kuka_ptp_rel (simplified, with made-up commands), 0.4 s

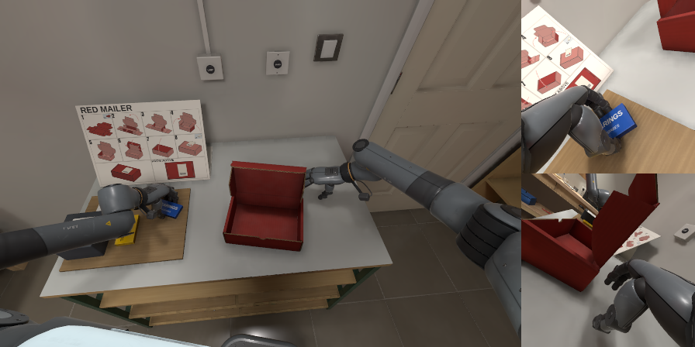R joints 55 36 -66 54 129 -53 -87, 614 -93 855, 2 26 -96, 8 96 26, 62, tips 17 8 124, 27 86 125, 6 86 125, -16 86 121. L joints 12 77 -58 98 23 -17 58, 499 395 825, 0 0 -100, -99 16 0, 50, tips 16 -15 123, 27 -80 125, 6 -83 124, -16 -85 121. Torso joints 764. Base. Head 9 50. Camera 126 11 1515, 64 10 -76, 15 -99 0

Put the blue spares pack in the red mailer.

R: PTP_REL {A1 -0.01, A2 0.05, A3 -0.02, A4 0.09, A5 0.00, A6 0.04, A7 0.03}
R: GRIP(61.8)
L: GRIP(47.0)
L: SET_thumb({thumb_x 0.5, thumb_y -1.4, thumb_z 0.0})
L: SET_index({index_x 0.1, index_y 2.1, index_z -0.1})
L: SET_middle({middle_x 0.0, middle_y 3.2, middle_z 0.0})
L: SET_ring({ring_x 1.1, ring_y 6.9, ring_z -0.4})
